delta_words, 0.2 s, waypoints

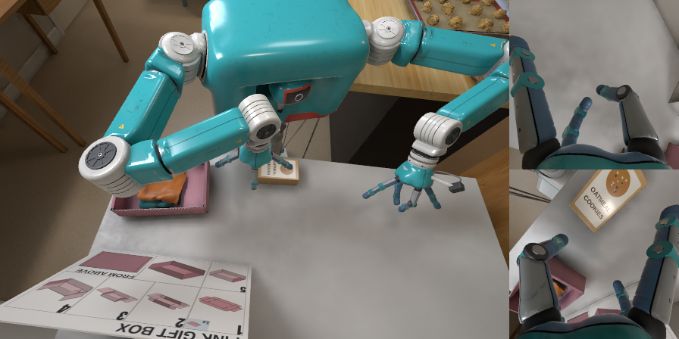R 27 587 314, 0 100 2, -1 2 -100, 95, tips 0 -54 123, 96 0 108, 0 54 123, -96 0 108. L 425 613 225, -7 84 -54, -12 -54 -83, 14, tips 0 14 123, 96 0 109, 0 -14 123, -96 0 108. Base. Camera 1488, 4 88 47, 100 -5 0

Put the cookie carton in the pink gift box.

R right 22 down 5 away 11 tipaway 1 cw 1 open 1t500499500i500500500m500500500r500500500 L right 0 open 1i500500500m500500500r501500501 B500500500
